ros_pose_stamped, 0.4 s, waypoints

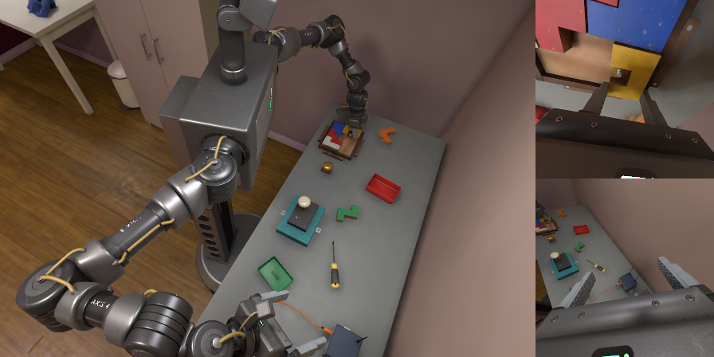R 325 -519 508, 71 48 -52, 68 -65 33, 110. L 498 473 40, 26 -7 -96, 28 96 1, 55. Base. Camera 277 -649 1173, -11 55 -83, 98 22 2
right_pose: {position: {x: 0.3248, y: -0.5194, z: 0.5076}, orientation: {x: -0.767, y: -0.416, z: -0.486, w: 0.048}}
right_gripper: {position: 0.1100}
left_pose: {position: {x: 0.4979, y: 0.4729, z: 0.0399}, orientation: {x: 0.139, y: 0.981, z: -0.016, w: 0.134}}
left_gripper: {position: 0.0550}
base: {forward: 0.0000, left: 0.0000, turn_left: 0.000}

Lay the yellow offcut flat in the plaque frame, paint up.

right_pose: {position: {x: 0.3248, y: -0.5196, z: 0.5075}, orientation: {x: -0.767, y: -0.416, z: -0.487, w: 0.048}}
left_pose: {position: {x: 0.4973, y: 0.4728, z: 0.0336}, orientation: {x: 0.139, y: 0.981, z: -0.016, w: 0.134}}
left_gripper: {position: 0.0432}
